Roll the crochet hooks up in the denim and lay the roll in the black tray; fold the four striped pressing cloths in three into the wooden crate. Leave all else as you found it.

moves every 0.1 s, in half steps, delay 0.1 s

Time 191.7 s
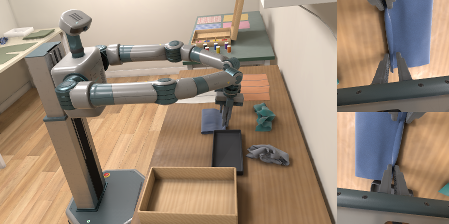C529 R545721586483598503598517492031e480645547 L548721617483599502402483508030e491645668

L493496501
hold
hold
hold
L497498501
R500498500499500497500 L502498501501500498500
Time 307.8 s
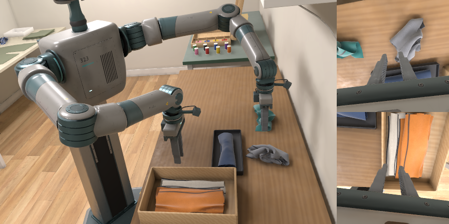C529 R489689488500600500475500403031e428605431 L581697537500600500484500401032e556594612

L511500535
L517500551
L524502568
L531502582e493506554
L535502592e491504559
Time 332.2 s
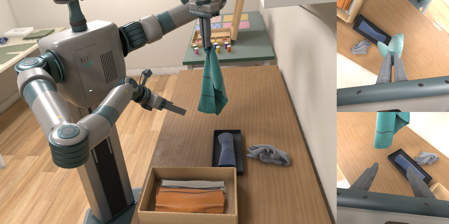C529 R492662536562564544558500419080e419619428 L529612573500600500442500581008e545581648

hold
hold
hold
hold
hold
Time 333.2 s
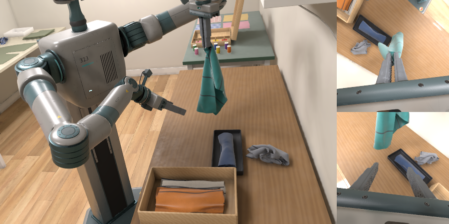C529 R492662536562564544558500419080e419619428 L529612573500600500442500581008e545581648

hold
hold
hold
hold
hold
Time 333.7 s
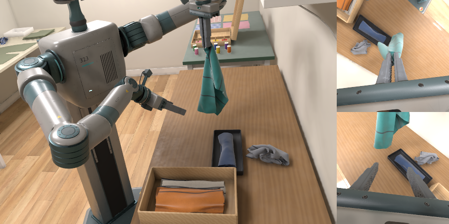C529 R492662536562564544558500419080e419619428 L529612573500600500442500581008e545581648

hold
hold
hold
hold
hold
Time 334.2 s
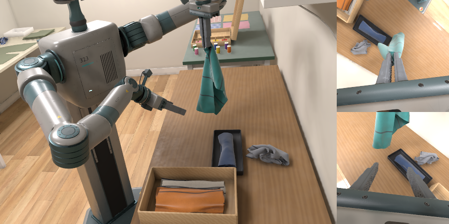C529 R492662536562564544558500419080e419619428 L529612573500600500442500581008e545581648

hold
hold
hold
hold
hold
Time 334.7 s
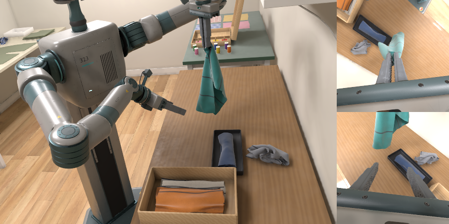C529 R492662536562564544558500419080e419619428 L529612573500600500442500581008e545581648

hold
hold
hold
hold
hold
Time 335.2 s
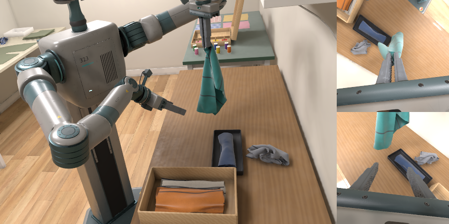C529 R492662536562564544558500419080e419619428 L529612573500600500442500581008e545581648

hold
hold
hold
hold
hold
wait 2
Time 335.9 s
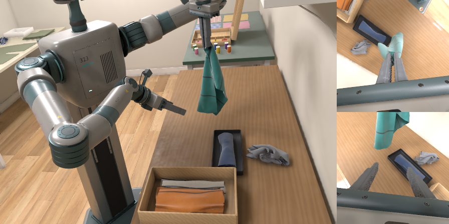C529 R492662536562564544558500419080e419619428 L529612573500600500442500581008e545581648

R499500502 L496498500500504500500
R498504504500500500494 L495496502500510500500
R499508508 L495492506500520500500
R499512513501500498500e508514508 L495490511500528500500
R501516518 L494488513500538500500
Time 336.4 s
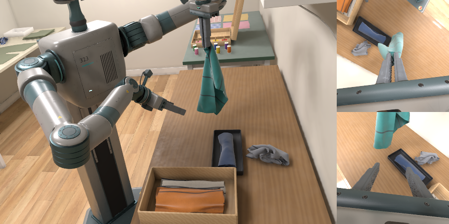C529 R492663537562565544558500419074e420621429 L528611574500600500448500586008e545581648

R502522521501500498494 L493486515501546498500
R503526523 L493484516501552498500e495494511
R502528525 L492484518500558500500e491490516
R503528528501500498500 L491482520500562500500e488488521
R503530528501500498494 L492482523500564500500e488490523
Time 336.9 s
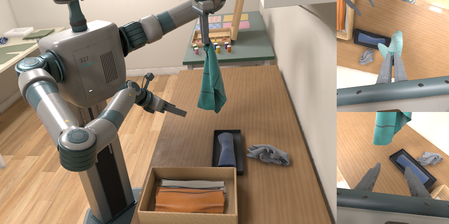C529 R493669542563564545558500419068e423628433 L528609578500600500484500599003e544580651

R506532527 L492480523500566500500e487486520
R505532528501500498500 L492480523500566500500e486486522
R505530528 L491482520500566500500e486486522
R504528526501500498494 L493482521500562500500e486488522
R503526523501500498500 L492484518500558500500e486486518
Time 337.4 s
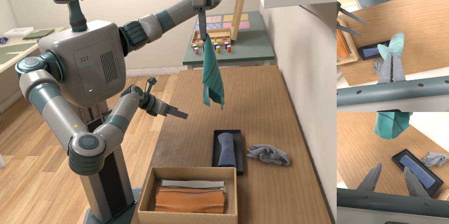C529 R495676548563563545558500419055e426636438 L527605582500600500534500594003e540577656

R501524522 L493484516500552500500e488490517
R502522521501500498500 L493486515500546500500e489490515
R502518516501500498494 L494488513501538498500e490490513
R501512513 L494490508501528498500e493492510
R499506508 L495492506500520500500e495496506
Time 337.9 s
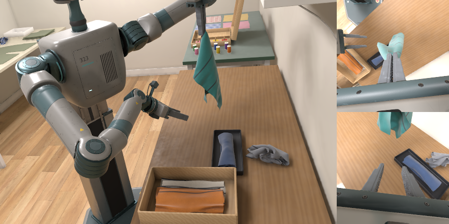C529 R496681553564562546558500419050e427642442 L526603586500600500565500576003e538575659

hold
R497502501
L496498500
hold
hold
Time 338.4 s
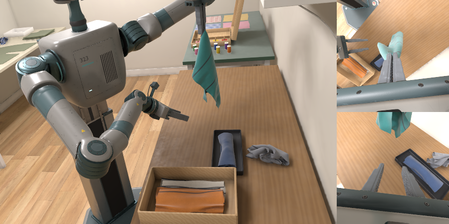C529 R496682553564562546558500419050e427643442 L526602587500600500570500572003e537574660

hold
hold
L496498500
hold
hold
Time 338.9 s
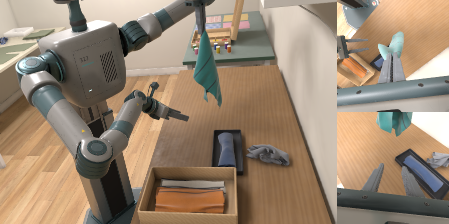C529 R496682554564562546558500419050e427643442 L526602587500600500570500572003e537574660

hold
L496498500
hold
hold
hold
